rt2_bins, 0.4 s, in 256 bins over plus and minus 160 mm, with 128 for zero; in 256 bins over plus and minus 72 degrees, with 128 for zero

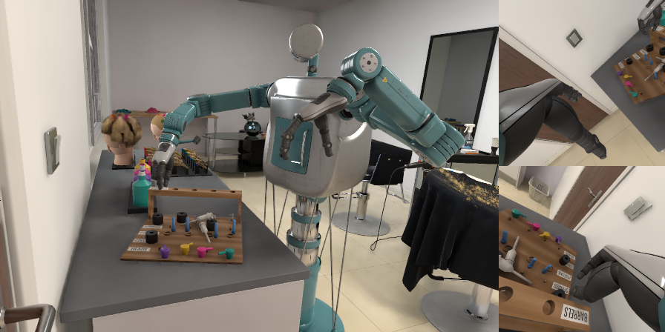R 585 -106 146, 4 3 -100, 77 64 5, 9, tips 15 30 124, 15 63 126, 6 44 74. L 438 381 338, 0 0 -100, -97 26 0, 96, tips 15 12 123, 21 -106 124, 4 -106 125. Base. Camera 976 883 476, -58 -78 -24, -81 59 6

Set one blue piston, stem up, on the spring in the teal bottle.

0 125 180 92 128 128 128 231 128 128 128 128 128 128 128 128 128 128 128 128 128 128 128 0 128 128 128 128 128 128 128 128 128 128 128 128
